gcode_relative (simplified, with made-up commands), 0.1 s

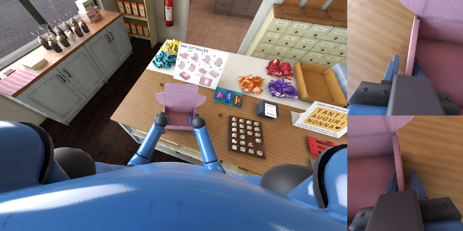R 515 -137 30, 57 -7 -82, 3 -99 11, 28. L 513 119 30, 57 9 -82, 0 -99 -11, 30. Base. Camera 88 5 828, 49 3 -87, 7 -100 0

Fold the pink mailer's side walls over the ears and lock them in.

T1 G91 G1 X-0.3 Y1.3 Z4.6 A0.2 B0.1 C-0.2 S27.6
T2 G91 G1 X-0.1 Y-1.3 Z4.6 A-0.3 B0.3 C0.0 S29.8
